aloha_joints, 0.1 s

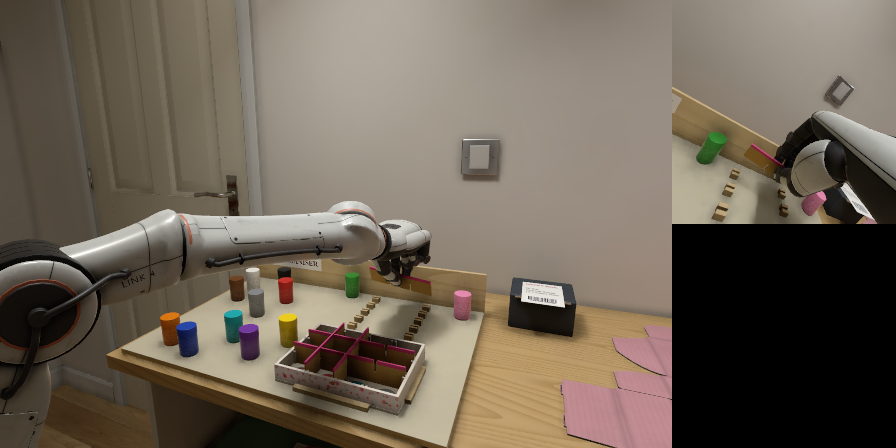R joints 24 14 82 37 27 -52, 797 -225 97, 50 -3 -87, 85 -15 50, 0, tips 22 58 176, 33 76 177, 9 76 177, -14 59 80, -31 59 72. Torso joints 143. Base. Camera -26 -471 410, 88 42 -22, 43 -90 -2
[0.419, 0.250, 1.439, 0.644, 0.464, -0.907, 0.00, 0.022, 0.058, 0.176, 0.033, 0.076, 0.177, 0.009, 0.076, 0.177, -0.014, 0.059, 0.080, -0.031, 0.059, 0.072, 0.143, 0.000, 0.000, 0.000]

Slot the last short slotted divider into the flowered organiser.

[0.395, 0.191, 1.465, 0.262, 0.458, -0.455, 0.00, 0.025, 0.091, 0.162, 0.030, 0.062, 0.171, 0.008, 0.062, 0.170, -0.014, 0.059, 0.080, -0.030, 0.059, 0.072, 0.143, 0.000, 0.000, 0.000]
